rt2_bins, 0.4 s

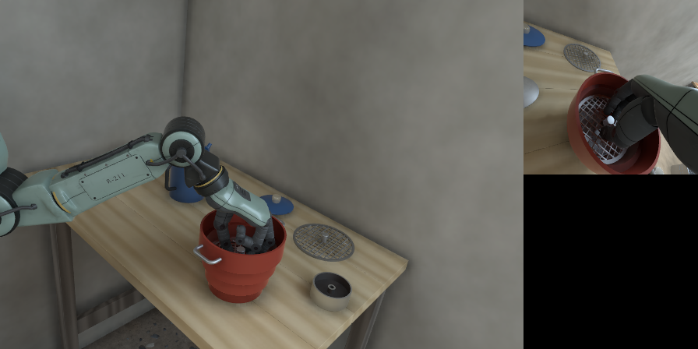R 417 -408 91, 0 0 -100, 63 -77 0, 23, tips 19 35 148, 31 77 149, 8 78 149, -14 49 73. Base. Camera -172 -747 589, 79 43 -43, 53 -84 14

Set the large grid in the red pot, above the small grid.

0 128 128 132 128 128 128 190 128 126 128 128 129 128 128 130 128 128 128 131 128 128 128
